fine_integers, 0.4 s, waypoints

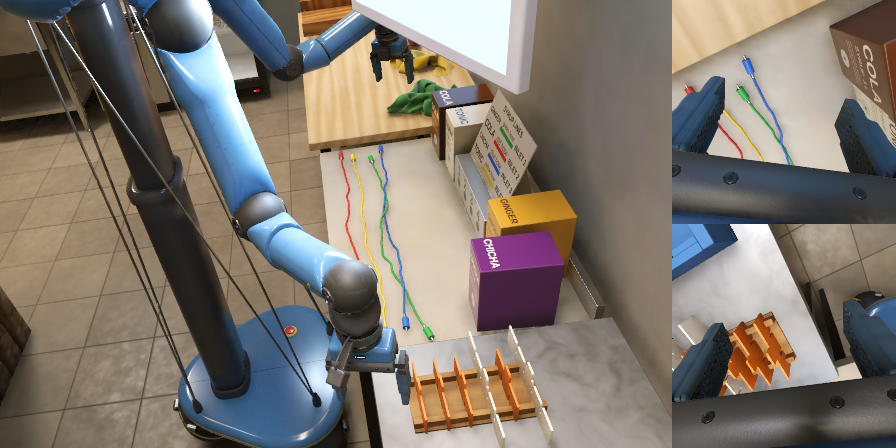R 300 -667 1029, 5 -11 -99, -95 31 -8, 94. L 548 403 1031, 10 2 -100, 81 -58 7, 94. Base. Camera 271 -1215 1838, 2 77 -64, 99 -12 -12
30009,-66702,102921,18187,-25287,1830,9400,54753,40304,103081,27692,14188,1483,9400,0,0,0

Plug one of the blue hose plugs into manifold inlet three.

29842,-66526,103074,18186,-25288,1875,9400,54573,40484,103087,27661,14176,1502,9400,2211,-2112,-280
